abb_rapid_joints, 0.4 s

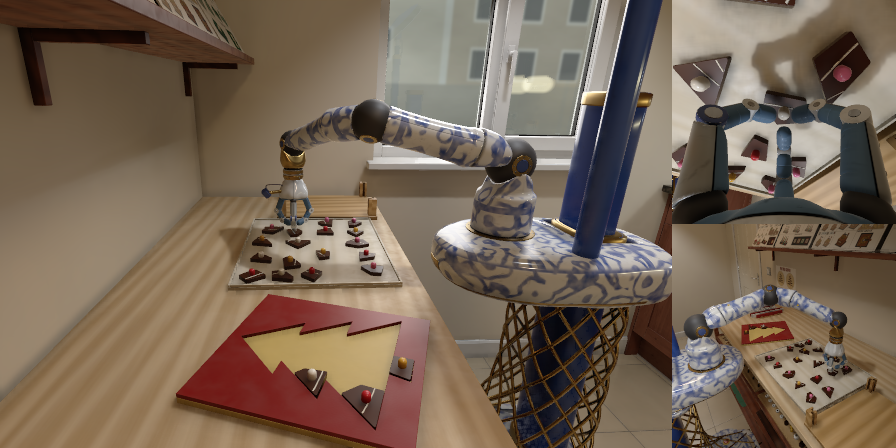R joints -4 72 -63 71 64 73 30, 579 -258 34, 0 1 -100, 3 -100 -1, 20, tips 0 -18 133, 15 9 133, -15 9 132. Torso joints 581. Base. Camera 525 909 435, -6 -95 -32, -100 6 2
MoveAbsJ [-3.8,72.2,-63.3,70.8,63.6,72.9,30.0], vmax, fine, tool0;
g_MoveTo 19.7;
Set_thumb [0.0,-18.1,132.9];
Set_index [15.4,9.0,132.7];
Set_middle [-15.2,8.9,132.3];
Set_torso [580.9];
Set_base [0.0,0.0,0.0];

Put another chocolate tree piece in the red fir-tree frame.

MoveAbsJ [-3.5,73.2,-62.3,70.9,64.1,71.5,29.7], vmax, fine, tool0;
g_MoveTo 19.9;
Set_thumb [0.0,-18.2,133.0];
Set_index [15.5,9.1,132.6];
Set_middle [-15.3,9.1,132.3];
Set_base [-0.1,-0.1,0.0];
